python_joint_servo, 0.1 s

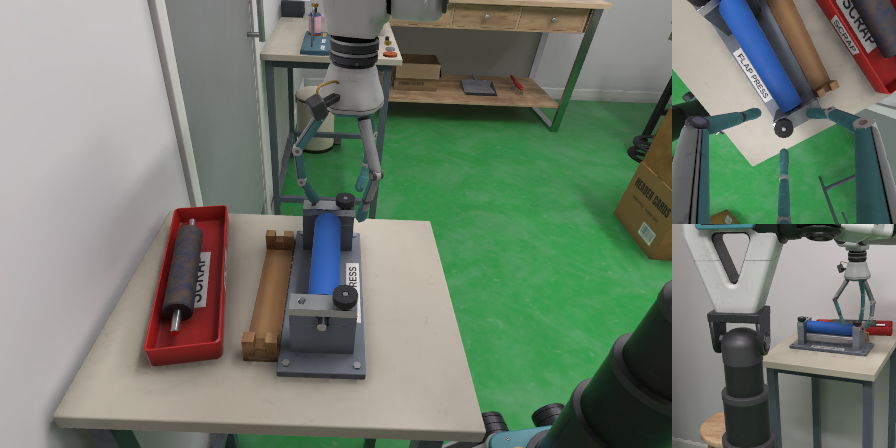R joints 69 59 -80 127 76 -89 136, 466 -235 109, 0 0 -100, 34 -94 0, 78, tips 0 -46 199, 39 23 199, -40 23 199. Torso joints 451. Camera 569 295 468, -14 -79 -60, -99 14 3
arm.servo_j([1.197, 1.038, -1.398, 2.213, 1.319, -1.559, 2.381])
arm.gripper.move(0.078)
arm.move_thumb(0.000, -0.046, 0.199)
arm.move_index(0.039, 0.023, 0.199)
arm.move_middle(-0.040, 0.023, 0.199)
torso.move(0.451)

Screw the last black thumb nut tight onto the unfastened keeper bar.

arm.servo_j([1.208, 1.040, -1.390, 2.216, 1.333, -1.569, 2.382])
arm.gripper.move(0.081)
arm.move_thumb(0.000, -0.047, 0.199)
arm.move_index(0.042, 0.024, 0.200)
